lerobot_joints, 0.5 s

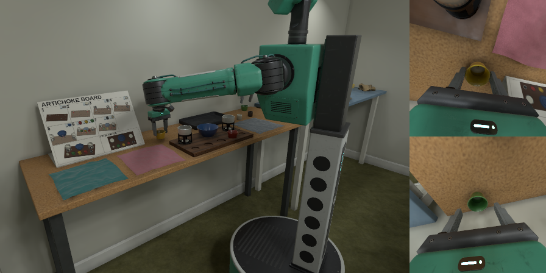R joints 71 78 -85 81 82 -63 26, 578 -661 76, 23 -9 -97, 36 93 0, 77. L joints 80 30 -94 78 84 -78 35, 679 173 53, 0 -1 -100, 23 97 -1, 57. Torso joints 636. Base. Camera -270 1142 523, 53 -77 -35, -83 -56 -1
{"right_j1.pos": 71.1, "right_j2.pos": 78.3, "right_j3.pos": -84.6, "right_j4.pos": 81.0, "right_j5.pos": 81.5, "right_j6.pos": -63.1, "right_j7.pos": 26.2, "right_grip.pos": 70, "left_j1.pos": 80.0, "left_j2.pos": 30.3, "left_j3.pos": -94.4, "left_j4.pos": 78.0, "left_j5.pos": 83.5, "left_j6.pos": -78.5, "left_j7.pos": 35.3, "left_grip.pos": 52, "t1.pos": 635.5, "forward.pos": 0.0, "left.pos": 0.0, "turn_left.pos": 0.0}

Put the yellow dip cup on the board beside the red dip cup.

{"right_j1.pos": 71.1, "right_j2.pos": 78.4, "right_j3.pos": -84.6, "right_j4.pos": 81.1, "right_j5.pos": 81.5, "right_j6.pos": -63.1, "right_j7.pos": 26.2, "right_grip.pos": 70, "left_j1.pos": 87.2, "left_j2.pos": 32.7, "left_j3.pos": -91.4, "left_j4.pos": 85.6, "left_j5.pos": 87.9, "left_j6.pos": -86.4, "left_j7.pos": 39.1, "left_grip.pos": 49, "t1.pos": 635.2, "forward.pos": -0.1, "left.pos": 0.0, "turn_left.pos": 0.0}
